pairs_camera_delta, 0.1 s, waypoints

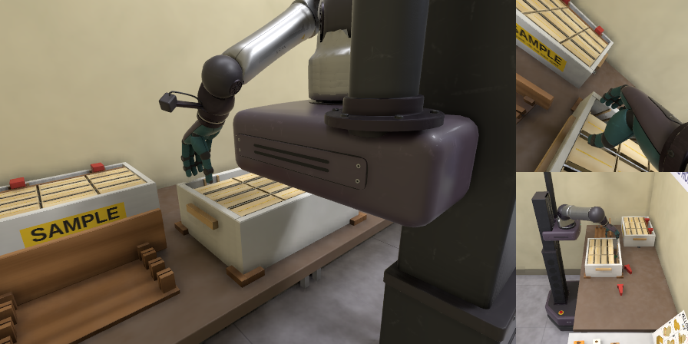R -136 5 682, 7 96 27, -63 -17 76, 72, tips 15 5 125, 21 91 126, 4 93 125, -12 93 122, -27 89 109. Base. Camera 1145, -5 -95 -31

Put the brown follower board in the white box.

position x=-59 y=+16 z=-45 rotation rx=+0.7 ry=+0.8 rz=+0.7 grip=-19 thumb thumb_x=+0 thumb_y=+11 thumb_z=+0 index index_x=+0 index_y=-10 index_z=+0 middle middle_x=+0 middle_y=-12 middle_z=+0 ring ring_x=+0 ring_y=-11 ring_z=+0 little little_x=+0 little_y=-13 little_z=+0 | base forward=+0 left=+0 turn_left=+0.0
